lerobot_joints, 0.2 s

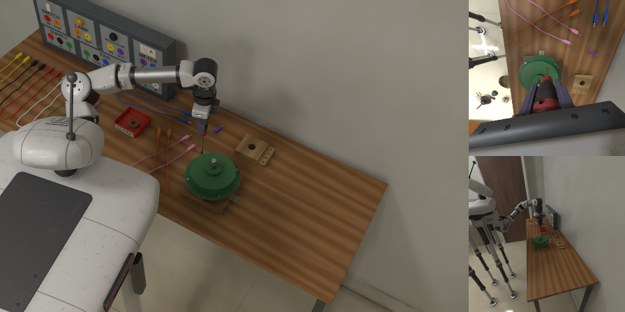R joints -37 115 70 105 60 101 9, 639 -161 258, 1 0 -100, 99 12 1, 32. Torso joints 552. Base. Camera -461 -525 1569, 61 14 -78, 32 -94 8
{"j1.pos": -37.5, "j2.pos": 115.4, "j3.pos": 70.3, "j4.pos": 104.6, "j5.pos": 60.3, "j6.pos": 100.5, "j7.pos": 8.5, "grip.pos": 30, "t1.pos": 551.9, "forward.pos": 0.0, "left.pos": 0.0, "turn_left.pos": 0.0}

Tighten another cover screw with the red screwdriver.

{"j1.pos": -38.8, "j2.pos": 115.7, "j3.pos": 69.3, "j4.pos": 107.0, "j5.pos": 58.8, "j6.pos": 100.0, "j7.pos": -21.4, "grip.pos": 1, "t1.pos": 552.2, "forward.pos": -0.1, "left.pos": 0.0, "turn_left.pos": 0.0}
